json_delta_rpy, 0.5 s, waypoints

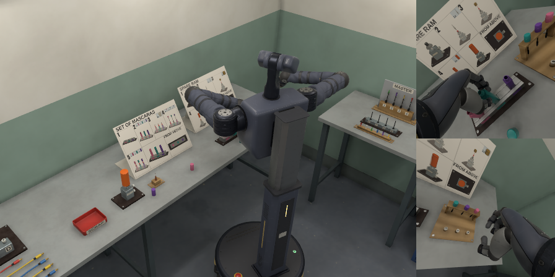R 538 -362 174, 0 0 -100, 100 0 0, 11, tips 18 29 106, 18 65 108, 6 43 74, -10 40 66, -22 39 60. L 506 -73 88, 1 -9 -100, -99 -10 0, 13, tips 15 -33 123, 24 -60 124, 6 -62 125, -10 -43 56, -22 -42 51. Base. Camera -1287 996 1494, 72 -36 -59, -45 -89 0

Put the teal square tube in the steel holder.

{"right": {"position": {"x": 0.0, "y": 0.3, "z": -0.5}, "thumb": {"thumb_x": 0.6, "thumb_y": 0.2, "thumb_z": 0.7}, "index": {"index_x": 0.0, "index_y": 0.1, "index_z": 0.1}, "middle": {"middle_x": 0.0, "middle_y": -0.6, "middle_z": -0.5}, "ring": {"ring_x": 0.0, "ring_y": 0.1, "ring_z": -0.4}, "little": {"little_x": 0.2, "little_y": 0.0, "little_z": 0.0}}, "left": {"position": {"x": -2.2, "y": -5.1, "z": -12.1}, "rotation": {"roll": 4.2, "pitch": -2.0, "yaw": 0.0}, "grip": 0.00, "thumb": {"thumb_x": 0.9, "thumb_y": -16.3, "thumb_z": -5.3}, "index": {"index_x": -1.2, "index_y": 7.6, "index_z": -2.5}, "middle": {"middle_x": -0.2, "middle_y": 9.0, "middle_z": -4.0}, "ring": {"ring_x": -0.1, "ring_y": -0.2, "ring_z": -0.1}, "little": {"little_x": 0.4, "little_y": 0.0, "little_z": -0.1}}}
